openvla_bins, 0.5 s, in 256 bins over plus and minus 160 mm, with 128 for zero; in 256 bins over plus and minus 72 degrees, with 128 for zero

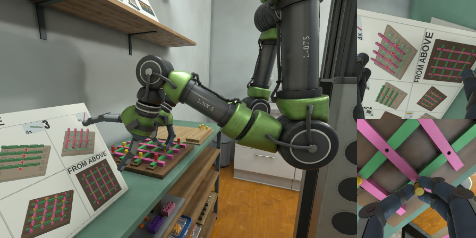R -60 108 761, 5 96 26, 87 -17 46, 2, tips 0 -10 146, 12 11 147, -12 9 147. L -193 67 501, -81 51 29, 55 83 6, 126, tips 0 75 145, 12 -74 147, -12 -74 147. Base. Camera 336, 0 -98 -21

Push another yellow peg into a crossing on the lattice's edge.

128 137 130 128 128 128 0 128 126 129 128 129 128 128 129 129 128 128 128 128 128 128 255 128 128 128 128 128 128 128 128 128 128 128 128
